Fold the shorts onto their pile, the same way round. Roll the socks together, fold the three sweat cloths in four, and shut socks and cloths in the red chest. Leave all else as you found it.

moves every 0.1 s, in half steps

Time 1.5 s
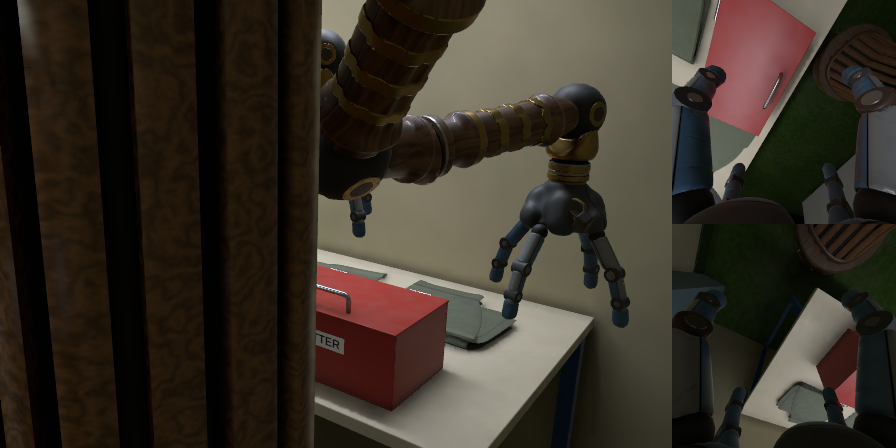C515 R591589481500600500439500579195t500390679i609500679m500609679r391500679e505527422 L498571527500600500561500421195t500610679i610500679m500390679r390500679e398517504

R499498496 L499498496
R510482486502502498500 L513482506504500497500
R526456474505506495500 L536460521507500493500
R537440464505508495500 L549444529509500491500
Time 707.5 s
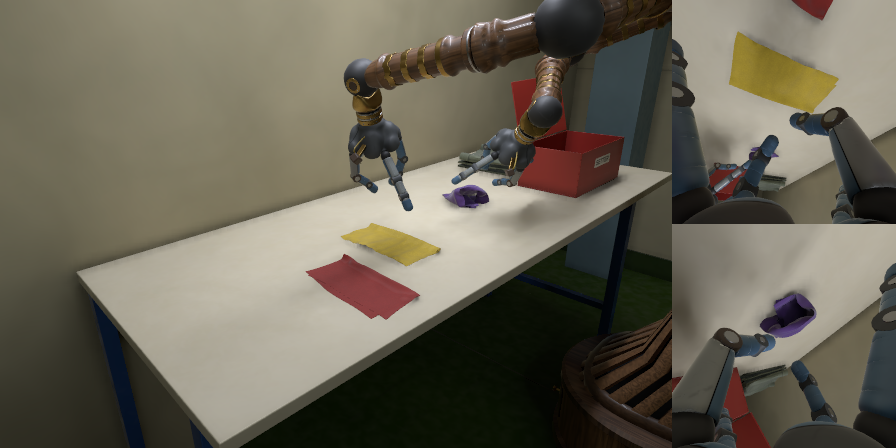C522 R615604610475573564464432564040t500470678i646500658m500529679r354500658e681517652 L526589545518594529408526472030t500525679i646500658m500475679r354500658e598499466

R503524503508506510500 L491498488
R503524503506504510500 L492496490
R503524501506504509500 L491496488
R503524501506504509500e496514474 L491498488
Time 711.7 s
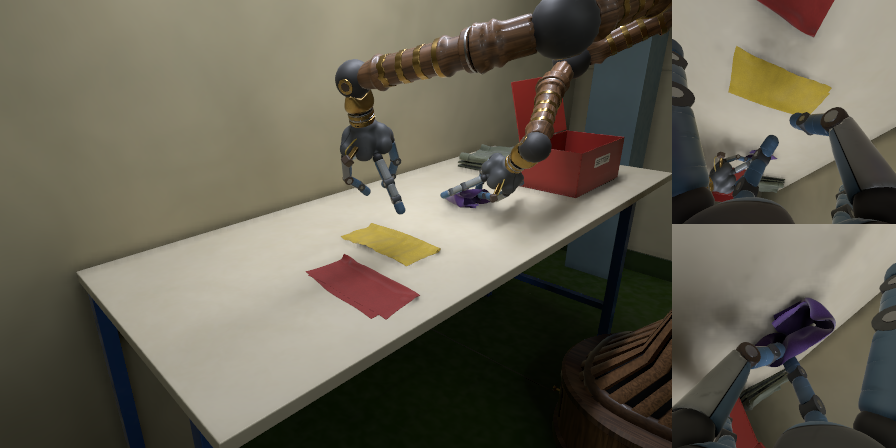C522 R612622623473565571477424560000t500489680i646500658m500509682r354500658e684526648 L521589541518594529408526472030t500525679i646500658m500475679r354500658e597499467

Rt500506499m500492499
Rt500508500
Rt500509497m501489495
Rt500516490i496500503m501474486r503500503
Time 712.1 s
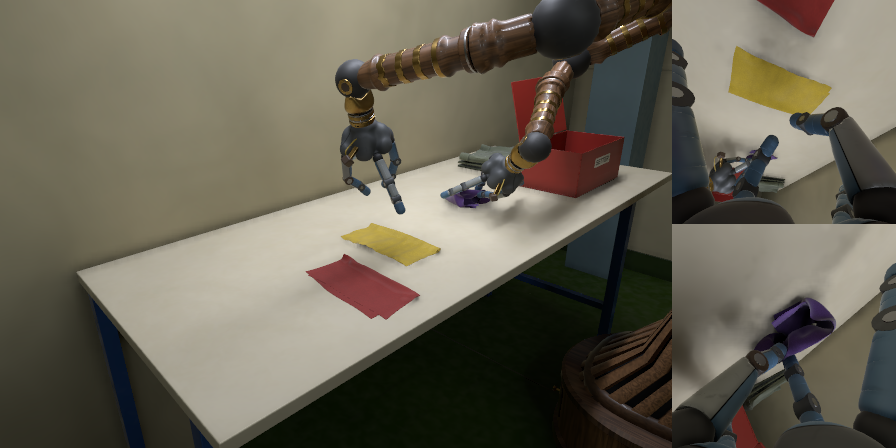C522 R612622623473565571477424560000t500491682i646500658m499510684r354500658e684526648 L521589541518594529408526472030t500525679i646500658m500475679r354500658e597499467

Rt500523483i493500506m501460475r507500506
Rt500526481i492500506m501458472r509500508
Ri492500506r508500507
Rt500528482i492500506r508500506
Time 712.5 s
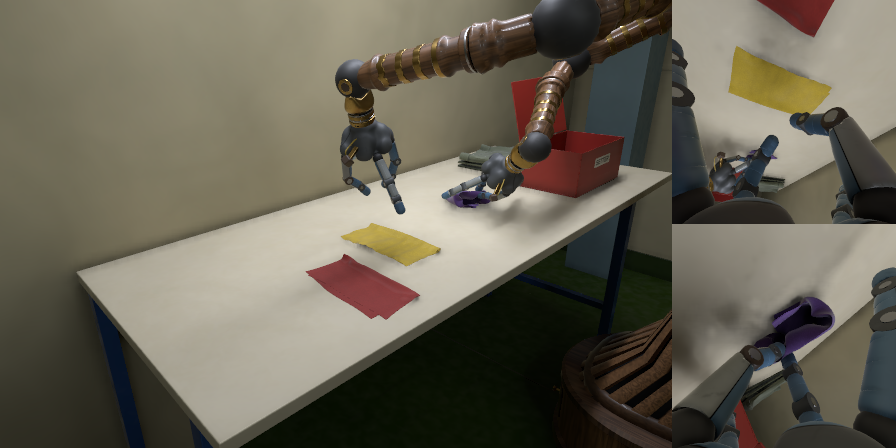C522 R612622623473565571477424560000t500489681i637500665m500507683r363500666e684526648 L521589541518594529408526472030t500525679i646500658m500475679r354500658e597499467

Ri492500505r508500505
Ri492500505r506500504
Ri492500505r507500504
Ri492500505r508500505
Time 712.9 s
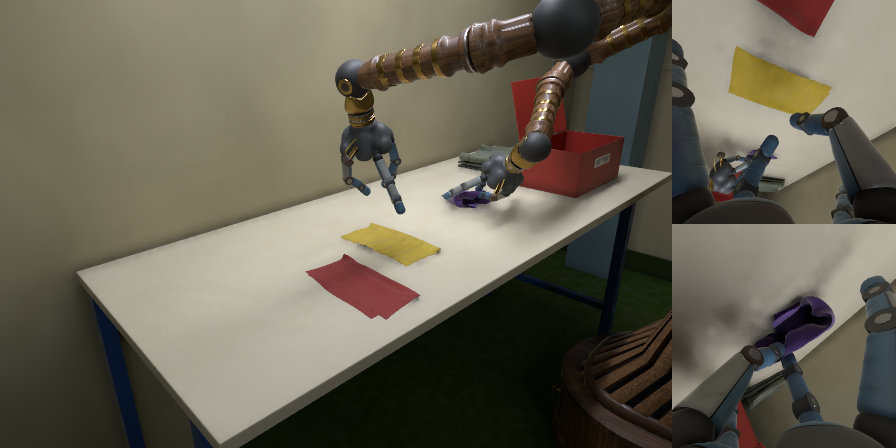C522 R612622623473565571477424560000t500489682i627500671m500507683r372500671e684526648 L521589541518594529408526472030t500525679i646500658m500475679r354500658e597499467

Ri492500505
Ri491500504r506500503
Ri493500503
Ri495500502
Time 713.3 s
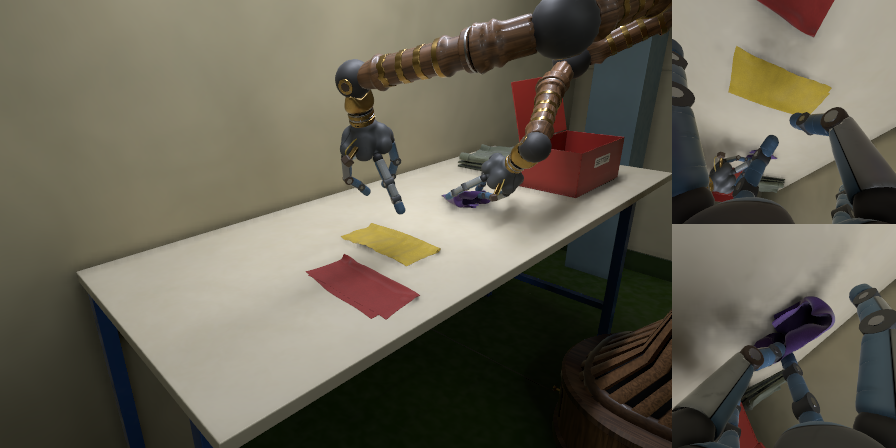C522 R612622623473565571477424560000t500489682i617500676m500507683r380500675e684526648 L521589541518594529408526472030t500525679i646500658m500475679r354500658e597499467

Ri497500501r503500501
Rr504500501
hold
Rr503500501
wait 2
R499482503497500499500
R495468504492500497500
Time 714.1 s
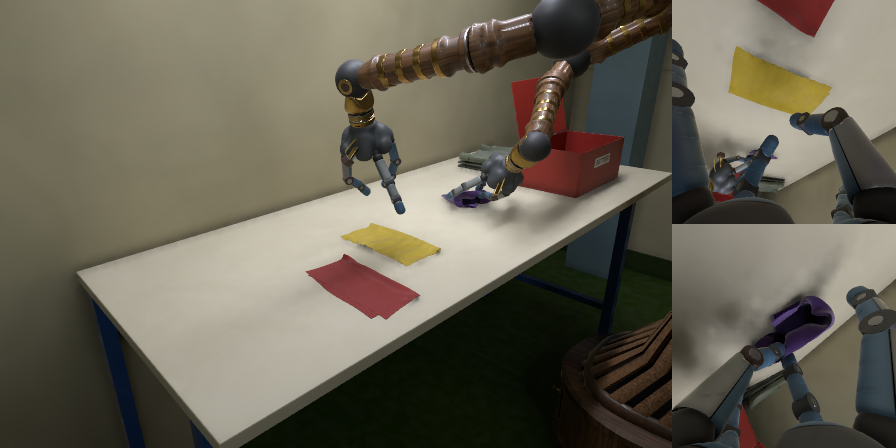C522 R611620623473565571476424561000t500489682i615500677m500507683r385500677e684525649 L521589541518594529408526472030t500525679i646500658m500475679r354500658e597499467

R493462505490500496500
R495464504488500496500
R495462504488500496500e498476522
R494462502490500496500e496474517
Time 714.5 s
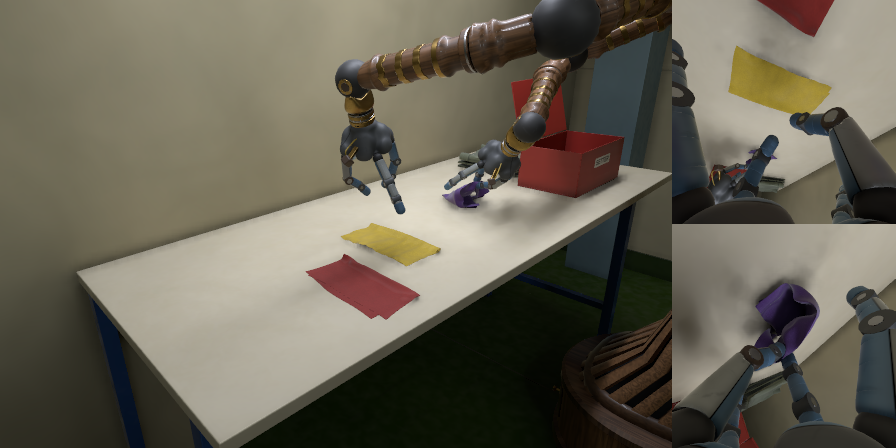C522 R610613623475572565474431567000t500489682i615500677m500507683r385500677e684520656 L521589541518594529408526472030t500525679i646500658m500475679r354500658e597499467

R493464505490500497500e498478516
R493464505490500496500
R489460504487500494500
R484458504484498493500
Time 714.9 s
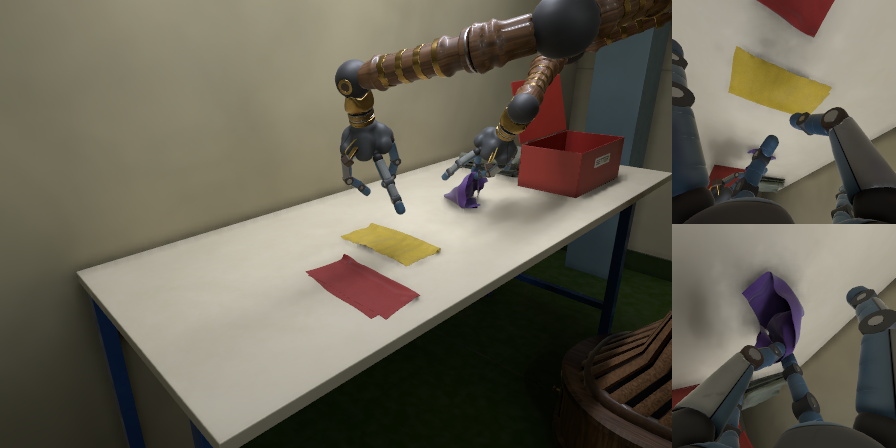C522 R607605624477578558471438573000t500489682i615500677m500507683r385500677e685515661 L521589541518594529408526472030t500525679i646500658m500475679r354500658e597499467

R482456503482496492500
R481456506481496490500e502474521
R481458506481498490500e500474515
R481456506482498492500e502478514
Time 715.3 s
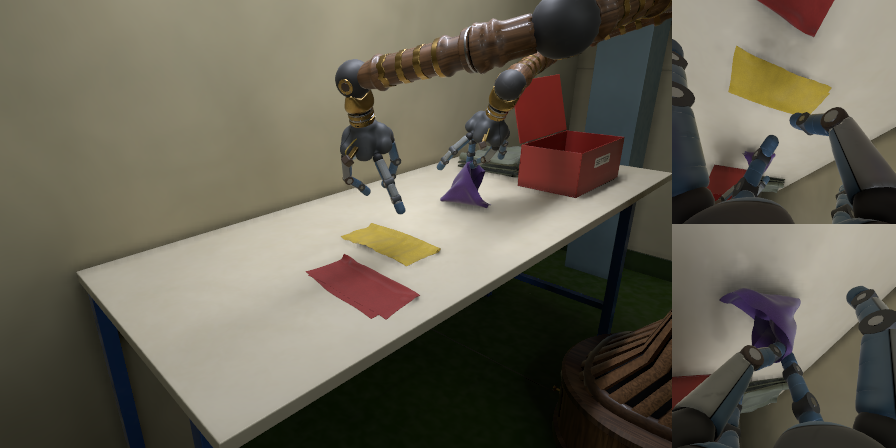C522 R603596625482587546465450580000t500489682i615500677m500507682r385500677e686510666 L521589541518594529408526472030t500525679i646500658m500475679r354500658e597499467

R482456503482496492500e501480513
R482456503482496492500e499482509
R483456505482498492500e499484507
R481456506482498492500e497484503 L502496499
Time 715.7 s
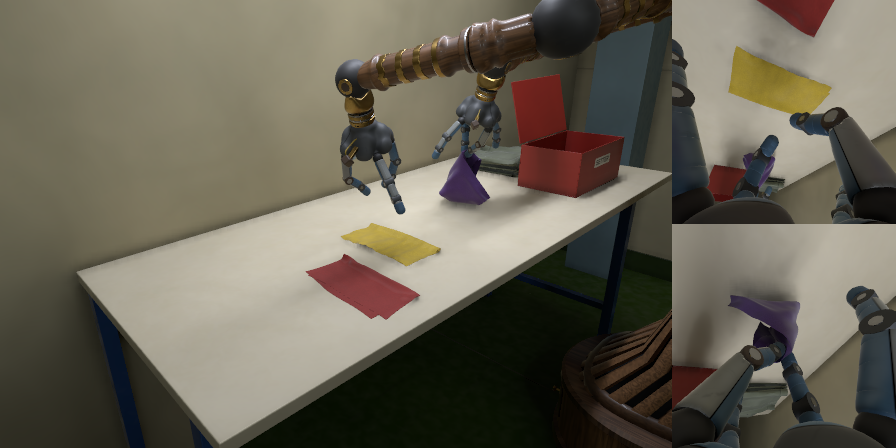C522 R598587625486593533461464585000t500489682i615500677m500507682r385500677e686506669 L521589541518594529408526472030t500525679i646500658m500475679r354500658e597499467

R479456502479492491500e496484501
R476454499476490488500e492480497
R476454499476488488500
R475452497476488488500
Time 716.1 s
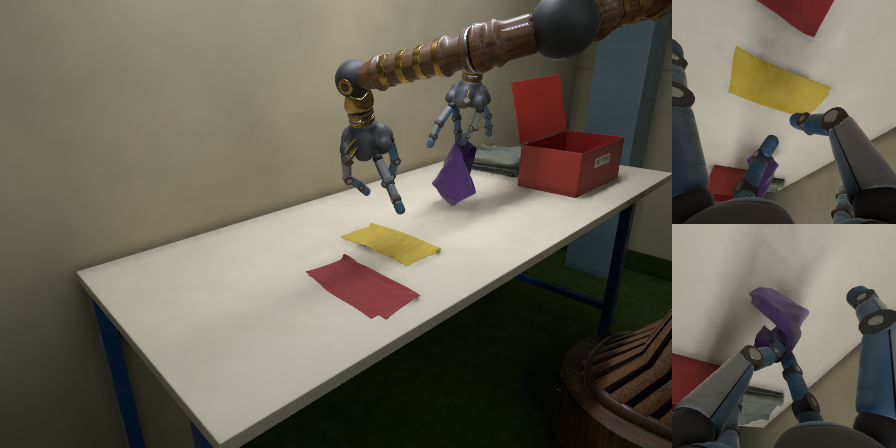C522 R593577624493598516452482586000t500489682i615500677m500507682r385500677e686502670 L521589541518594529408526472030t500525679i646500658m500475679r354500658e597499467

R476452499476488488500
R478456498476490488500
R487474499484494493500
R497490499
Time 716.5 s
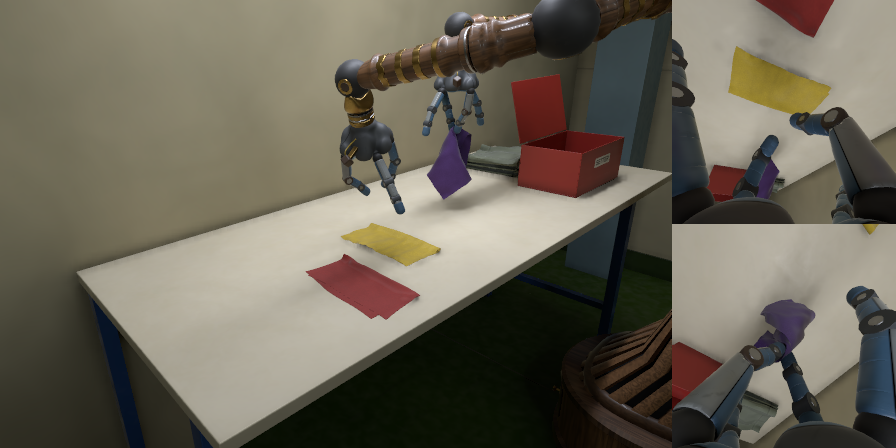C522 R588569623501600500445500584000t500489682i615500677m500507682r385500677e683499667 L521589541518594529408526472030t500525679i646500658m500475679r354500658e597499467

R504498500
hold
hold
hold
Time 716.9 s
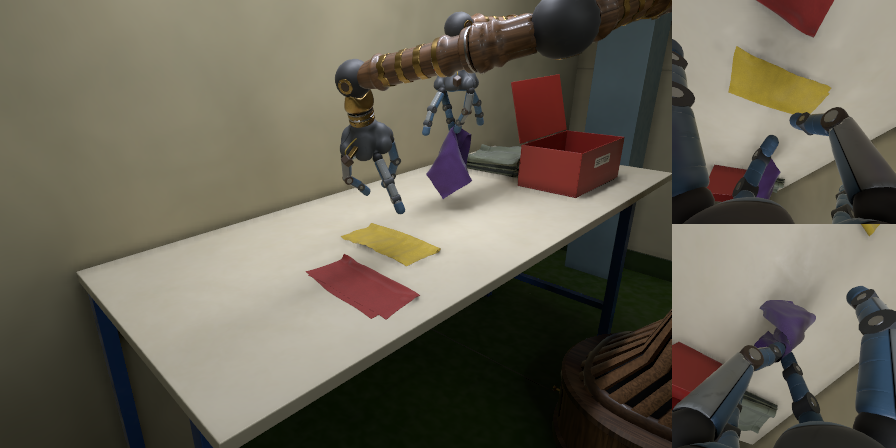C522 R588569624500600500445500584000t500489682i615500677m500507682r385500677e683499668 L521589541518594529408526472030t500525679i646500658m500475679r354500658e597499467

hold
hold
hold
hold
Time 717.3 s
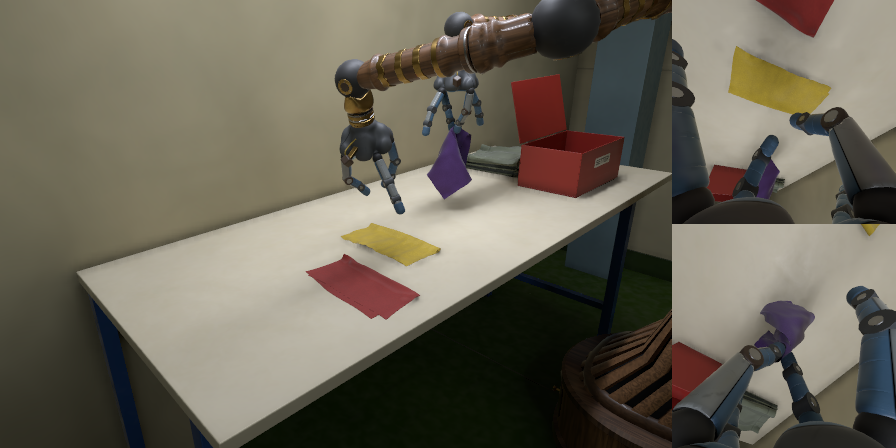C522 R588569624500600500445500584000t500489682i615500677m500507682r385500677e683499667 L521589541518594529408526472030t500525679i646500658m500475679r354500658e597499467

hold
hold
hold
hold
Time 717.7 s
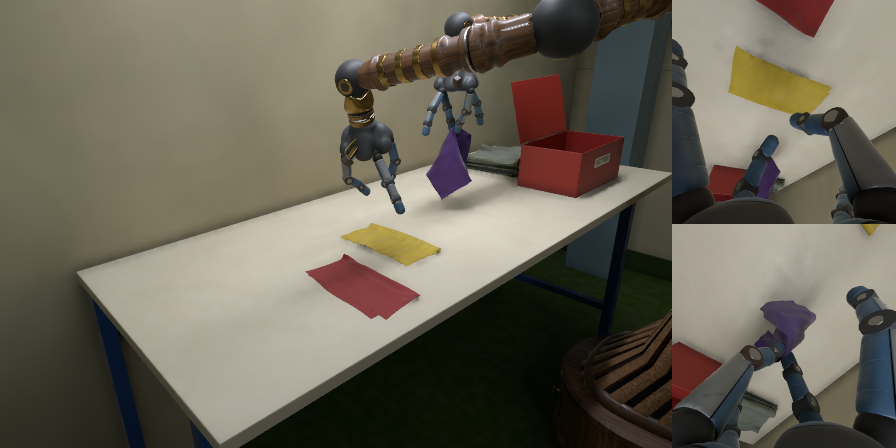C522 R588569624500600500445500584000t500489682i615500677m500507682r385500677e683499667 L521589541518594529408526472030t500525679i646500658m500475679r354500658e597499467

hold
hold
hold
hold
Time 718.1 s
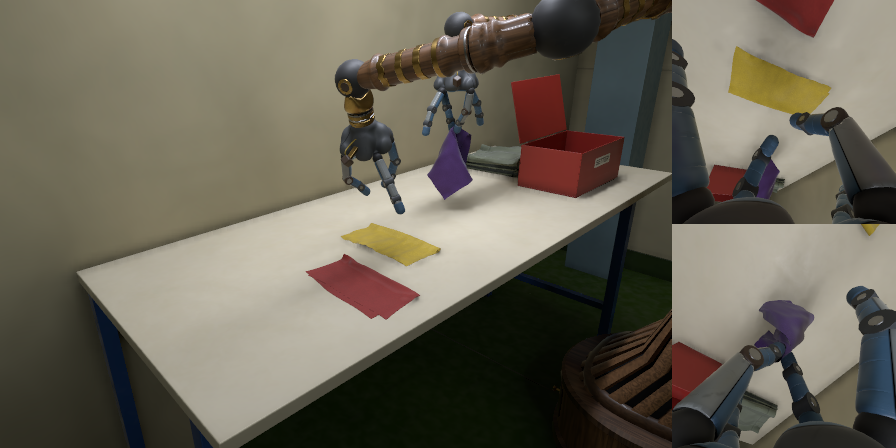C522 R588569624500600500445500584000t500489682i615500677m500507682r385500677e683499667 L521589541518594529408526472030t500525679i646500658m500475679r354500658e597499467

hold
hold
hold
hold
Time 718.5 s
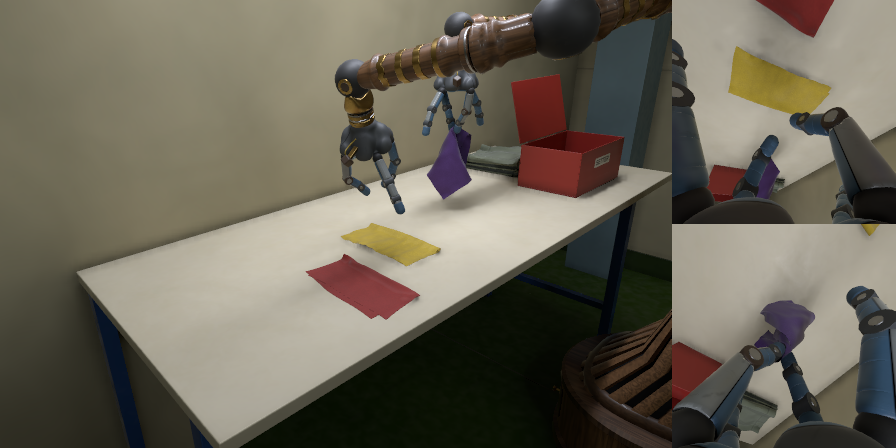C522 R588569624500600500445500584000t500489682i615500677m500507682r385500677e683499667 L521589541518594529408526472030t500525679i646500658m500475679r354500658e597499467

hold
hold
hold
hold
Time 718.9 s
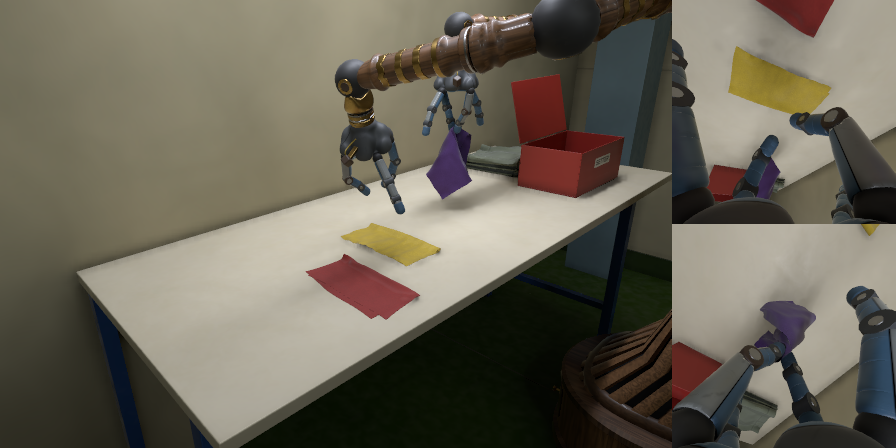C522 R588569624500600500445500584000t500489682i615500677m500507682r385500677e683499667 L521589541518594529408526472030t500525679i646500658m500475679r354500658e597499467

hold
hold
R529498491
R553498481500502500500e518510523
R561498480e522508528
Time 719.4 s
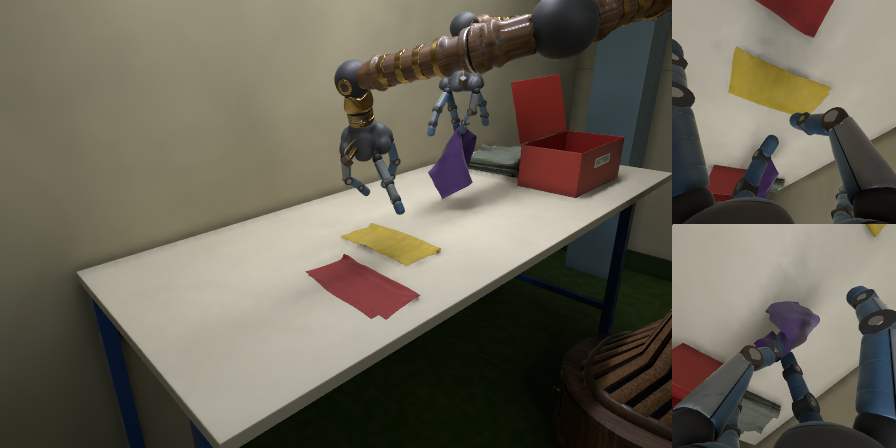C522 R593569621500600500446500584000t500489682i615500677m500507682r385500677e686500671 L521589540518594529408526472030t500525679i646500658m500475679r354500658e597499467

R561496480500504500500e520510524
R561498480e516514517
R559498481499502498500e517514517
R558498479499502498500e517512517
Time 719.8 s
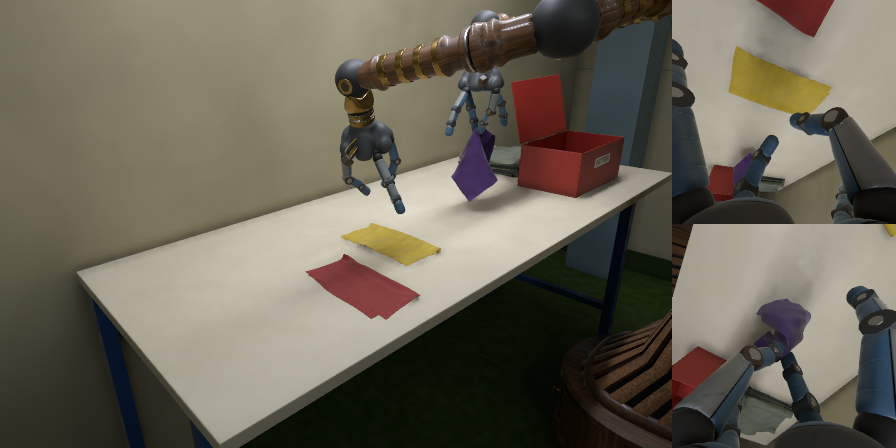C522 R606569617499600500447499585000t500489682i615500677m500507682r385500677e692503678 L521589541518594529408526472030t500525679i646500658m500475679r354500658e597499467

R560500478499502498500e517512515
R561500480499502498500
R559498481499504498500
R555500476
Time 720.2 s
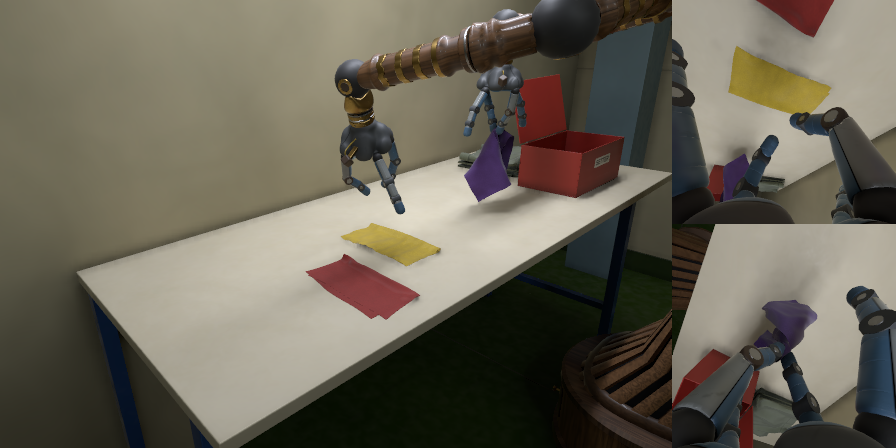C522 R618569612499600500449499586000t500489682i615500677m500507682r385500677e697506682 L521589541518594529408526472030t500525679i646500658m500475679r354500658e597499467

R551502471499502498500
R550502469e502508499
R550502469e502506499
R548504470499502498500e501510497
